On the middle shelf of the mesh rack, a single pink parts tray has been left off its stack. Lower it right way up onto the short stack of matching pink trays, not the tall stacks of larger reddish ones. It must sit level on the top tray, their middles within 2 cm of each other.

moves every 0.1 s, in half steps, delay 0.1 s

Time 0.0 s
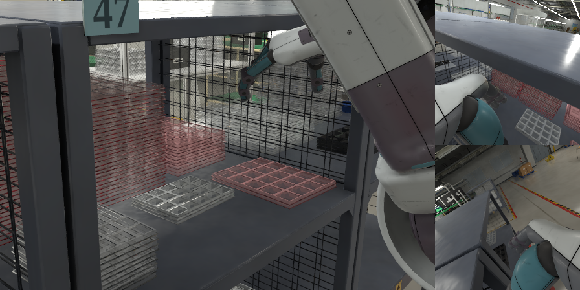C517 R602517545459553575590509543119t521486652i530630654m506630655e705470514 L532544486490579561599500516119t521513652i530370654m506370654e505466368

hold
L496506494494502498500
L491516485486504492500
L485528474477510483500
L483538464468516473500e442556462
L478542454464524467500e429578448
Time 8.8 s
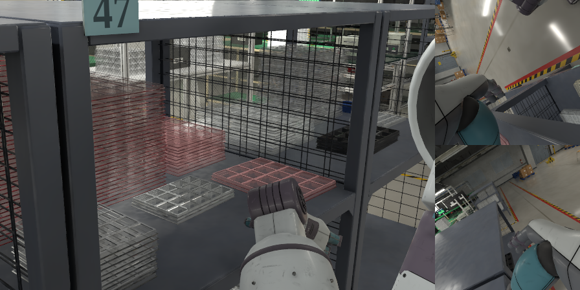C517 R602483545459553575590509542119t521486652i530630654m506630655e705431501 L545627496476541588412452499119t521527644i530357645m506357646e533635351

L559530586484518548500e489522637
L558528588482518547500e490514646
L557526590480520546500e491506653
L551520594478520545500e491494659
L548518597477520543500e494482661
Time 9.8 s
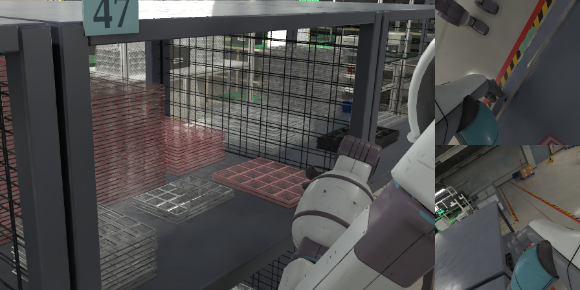C517 R602483545459553575590509542119t521486652i530630654m506630655e705431501 L568638542472549583476413543119t521527644i530357645m506357646e531630423

L511496535492508514500
L507498520494504508500
hold
hold
hold
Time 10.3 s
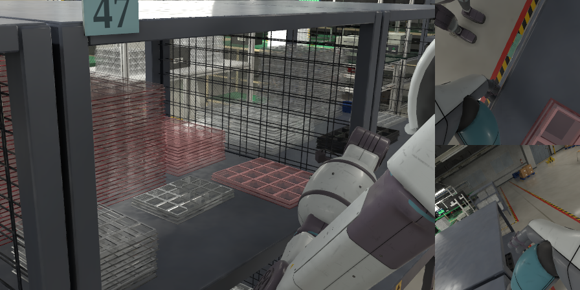C517 R602483545459553575590509542119t521486652i530630654m506630655e706431501 L570637547472550582484414548119t521527644i530357645m506357646e532626431

hold
hold
L500506500
L501510503
L501512503
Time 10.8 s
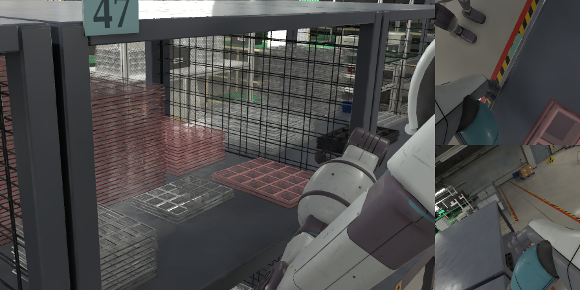C517 R602483545459553575590509543119t521486652i530630654m506630655e706431501 L570638547472550582484414548119t521527644i530357645m506357646e532626431

L501510503
L502510501
L500510500
L500512500
L500512500
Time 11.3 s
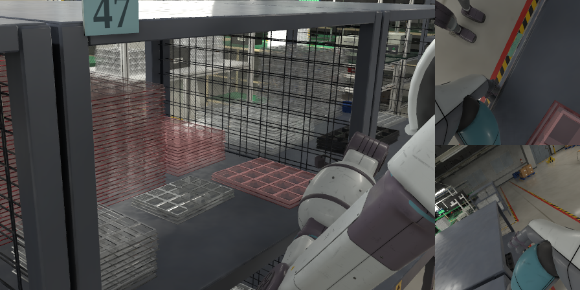C517 R602483545459553575590509543119t521486652i530630654m506630655e706431501 L570642548472550582484414548119t521527644i530357645m506357646e532627430

L501512498
L501512498
L500514500
L500498500
hold
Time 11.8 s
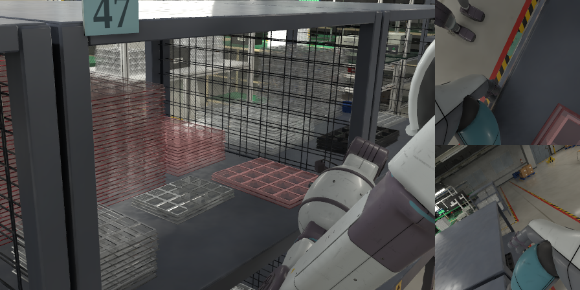C517 R602483545459553575590509543119t521486652i530630654m506630655e706431501 L570642547472550582484413547119t522527644i530357645m506357646e532627429

hold
hold
hold
hold
L491502492500504500500
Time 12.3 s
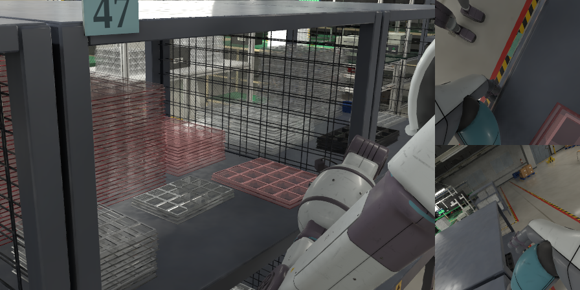C517 R602483545459553575590509543119t521486652i530630654m506630655e706431501 L570642548472550582484413547119t522527644i530357645m506357646e532627429

L480504481500510500500
L470502468500514500500t500499500
L470502459500514500500
L484502456498512499500
L505502457498508499500
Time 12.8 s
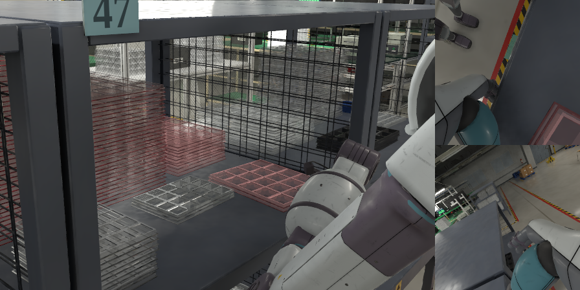C517 R602483545459553575590509543119t521486652i530630654m506630655e706431501 L565643539480550584489413549119t521527644i530357645m506357646e523627420

L530504456e506514470
L546504454500502500500e517520475
L556502450e522520479
L556502450e524520484
L552502455e523516486
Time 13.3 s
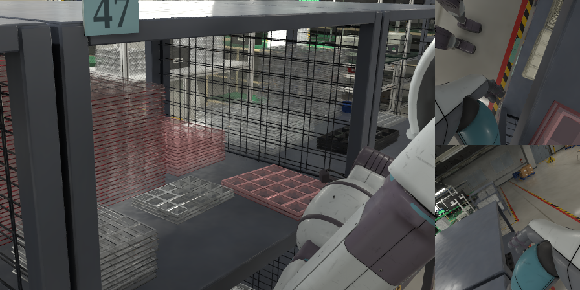C517 R602483545459553575590509543119t521486652i530630654m506630655e706431501 L577642526482550585490413549119t523527644i530357645m506357646e526631413

L544502462t498499500e521514492
L533500475e516510494
L522498485t498499501
L509490493t498500501
L503484497t499500501
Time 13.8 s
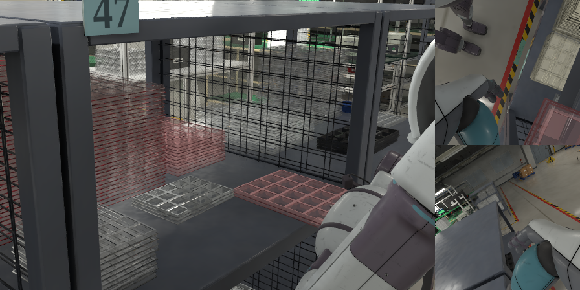C517 R602483545459553575590509543119t521486652i530630654m506630655e706431501 L584641521482550585490413549119t520527645i530357645m506357646e530633412

L500486500t501500500
hold
hold
L499494506510498502500t500499501i500501501m500501501
L498488510519496506500t500495503i500504503m500505504
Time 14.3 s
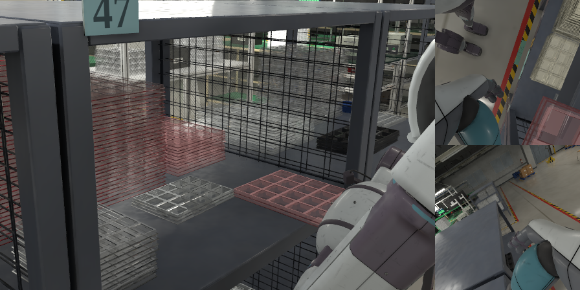C517 R602483545459553575590509543119t521486652i530630654m506630655e706431501 L583639522481546587490411545119t521526645i530358646m506357647e530633413

L496484514527494507500t500492505i500508505m500508506
L497482516533492510500t500489506i500510506m500511506
L497482518535492510500i500511506m500511504
L497482518535494510500t500492503i500511504m500511502
L497480518535494509500t500491502i500511502m500511501
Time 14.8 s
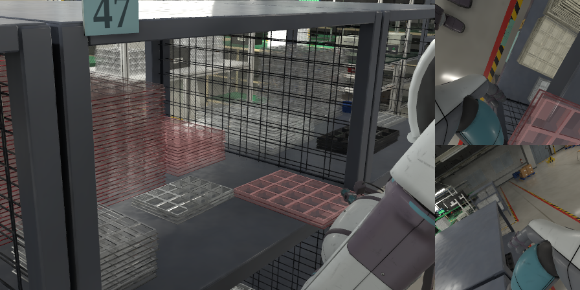C517 R602483545459553575590509543119t521486652i530630654m506630655e706431501 L582633526473520594496402520119t521514652i530371653m506372654e528633409

L497480518534492508500t500490502i500508501m500510501
L500484515529494508500i500507501m500510501e509508484
L499488513523496508500t500496500i500508500m500510500
L499494506514498504500t500495500i500511500m500510500
Lt500492500i500511500m500511500
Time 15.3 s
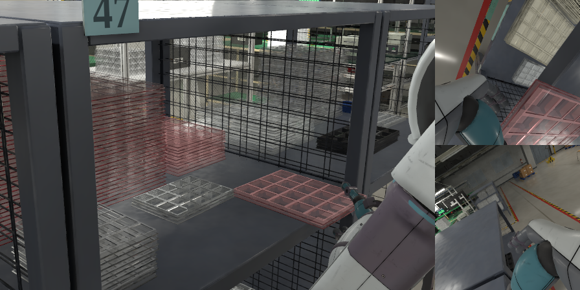C517 R602483545459553575590509543119t521486652i530630654m506630655e706431501 L581628530467497594501400497095t521503653i530387655m506388654e528634406

Lt500490500i500510500m500511500
Lt500489500i500511500m500511500
Lt500490500i500511500m500511500
Lt500490500i500511500m500511500
Lt500490500i500511500m500511500
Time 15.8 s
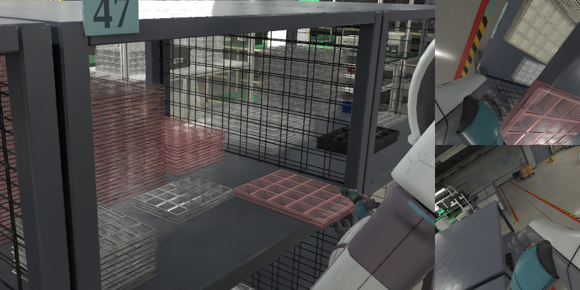C517 R602483545459553575590509543119t521486652i530630654m506630655e706431501 L581629530467496594501400497063t521488654i529404655m506405655e528634405

Lt500490500i500510500m500505500
Lt500490500i500505500m500505500
Lt500497500i500505500m500504500
Lt500496500i500505500m500505500
Lt500495500i500505500m500505500
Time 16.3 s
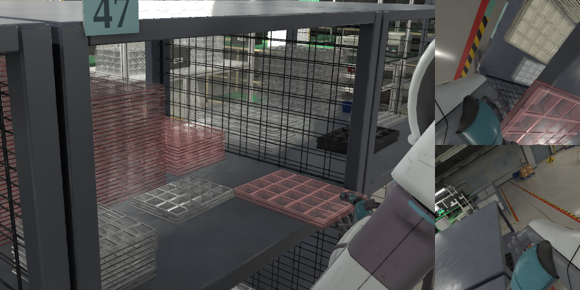C517 R602483545459553575590509543119t521486652i530630654m506630655e706431501 L581629530467496594501400497040t521476654i529416655m506416655e528634405

Lt500494500i500505500m500505500
Lt500494500i500505500m500505500
Lt500494500i500505500m500505500
Lt500494500i500505500m500505500
Lt500494500i500505500m500505500
